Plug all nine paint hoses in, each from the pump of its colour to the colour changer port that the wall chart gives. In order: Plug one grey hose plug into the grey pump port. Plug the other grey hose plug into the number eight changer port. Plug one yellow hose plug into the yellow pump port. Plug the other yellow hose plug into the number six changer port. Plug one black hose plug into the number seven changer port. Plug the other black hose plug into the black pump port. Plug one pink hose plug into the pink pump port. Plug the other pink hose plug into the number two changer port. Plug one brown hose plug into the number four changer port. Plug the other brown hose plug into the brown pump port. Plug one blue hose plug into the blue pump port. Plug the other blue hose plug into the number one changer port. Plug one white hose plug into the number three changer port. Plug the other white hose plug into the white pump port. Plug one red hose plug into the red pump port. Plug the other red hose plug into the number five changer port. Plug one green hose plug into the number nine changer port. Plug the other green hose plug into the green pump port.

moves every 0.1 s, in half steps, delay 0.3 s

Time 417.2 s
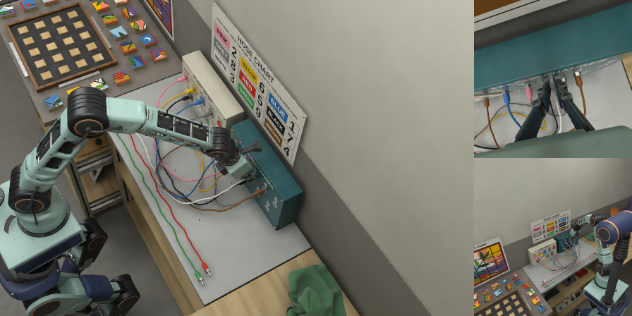C556 R529852470535591522552501415014e430744440

R496500498499500502510
R496500498499500502506
hold
hold
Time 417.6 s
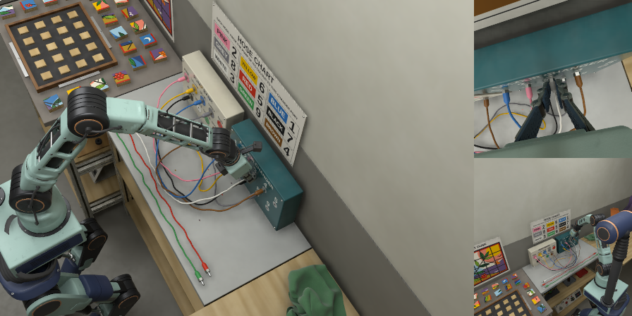C556 R529852470535591522552501415014e430744440

hold
hold
R491478496
R476458496500498500500
R449446509500492500500
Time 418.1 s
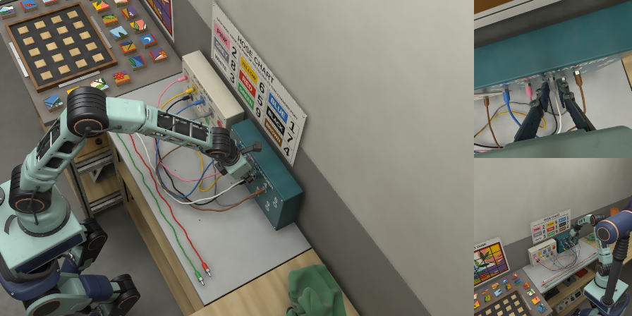C556 R528852469535591522552501415021e430744440

R427454530500484500500
R413470552500474500500
R408486565500468500500
R404496573500464500500
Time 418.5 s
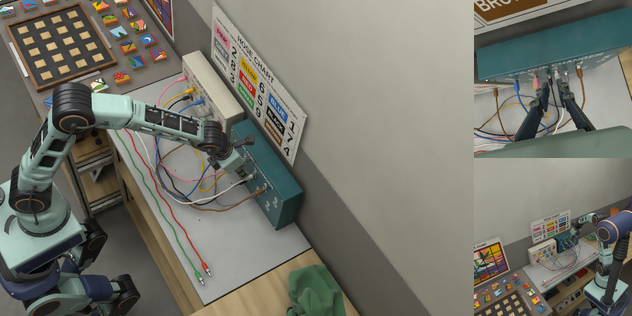C556 R518843472534591524557501418021e419738438

R403498576499464502503
R403500576501464503500
R403500576501464503500
R404500573500464500500
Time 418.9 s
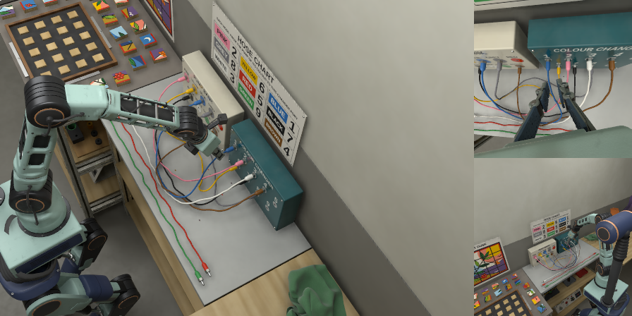C556 R500841485528591531574500433021e409734438

R406500575500464500500
R404500575501462503500
R404500573501464503500
R406500573502464501500
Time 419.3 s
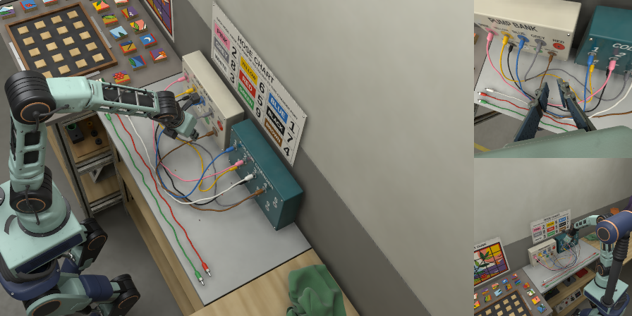C556 R479841501519591537589500454024e401732439

R403500576502464501500
R404498575501464503500
R404498573499464502500
R406502573500464500500
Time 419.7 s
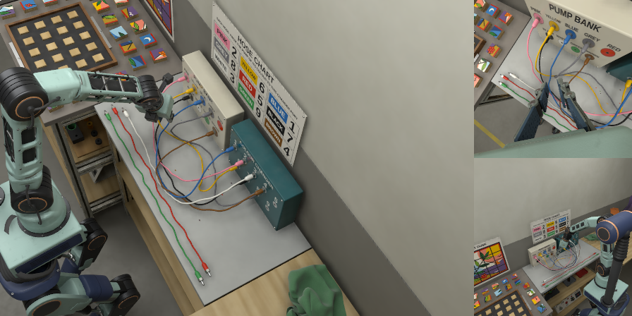C556 R459841517508591541598500480024e396731440

R406508573502464501500
R417530569502464501500
R427554565502464501500
R450574551502464501500
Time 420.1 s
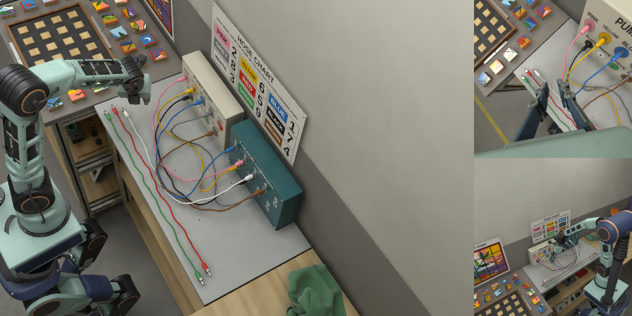C556 R438841533497591541600500507024e395731443

R473584532502464501500e587538545
R490578518502466501500
R500568511502468501500
R500554506502476501500
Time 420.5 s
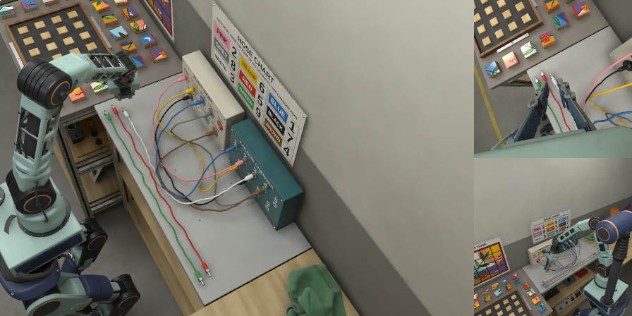C556 R424853545486591539594500533024e405735452

R500540504500486500500
R501520503
R500506500501498498500
hold
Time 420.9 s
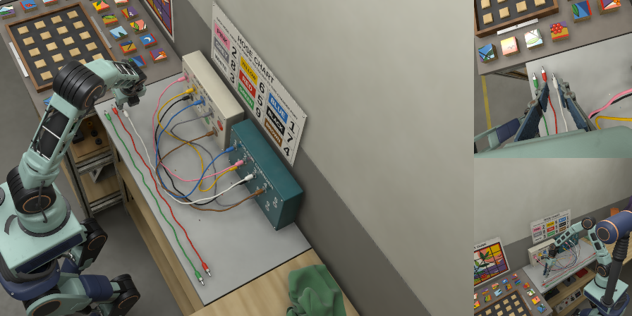C556 R423867547477590536585501552024e421743459

hold
hold
hold
hold
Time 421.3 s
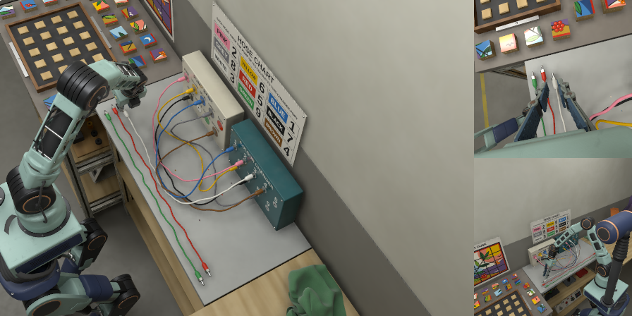C556 R423869547477591536584500554024e423745460

R500520504
R500542511499502502500
R500552511
R500548506500502500500
R499538502
R499528502
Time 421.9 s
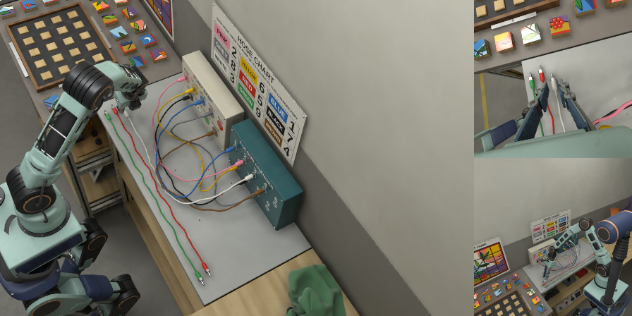C556 R423874549476590535585501553024e426747463

R500514500
R500504500
hold
hold
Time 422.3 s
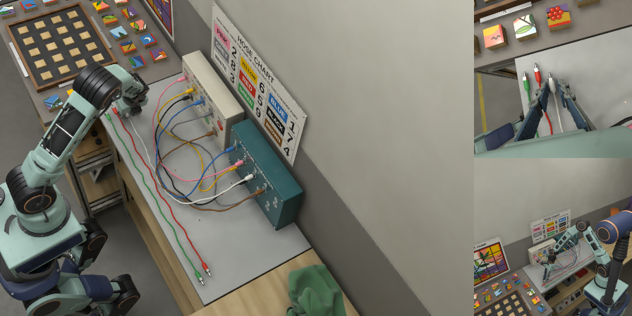C556 R423882549477590536585501553024e430752467

R500504500498502499490
R500504500498502499490
R500504500500500500490
R500502500499500502492
R500502500499500502492
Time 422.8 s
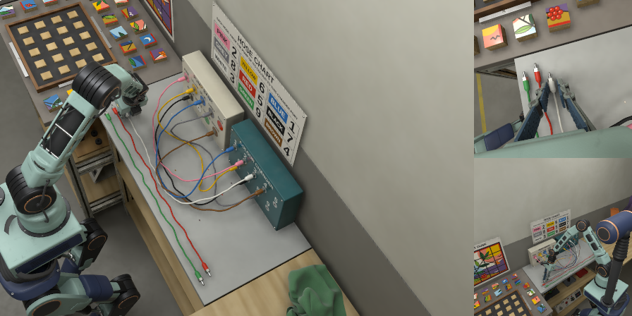C556 R423882549478591536585501552016e429752467

R500502500500500500492
hold
hold
R503478493500506500500
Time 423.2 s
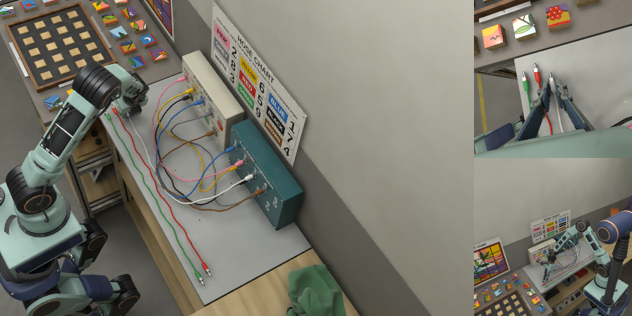C556 R423882549477591536585501552015e429752467

R505452487500514500500
R507424479500528500500
R508406475499542502500
R512394472499548502500
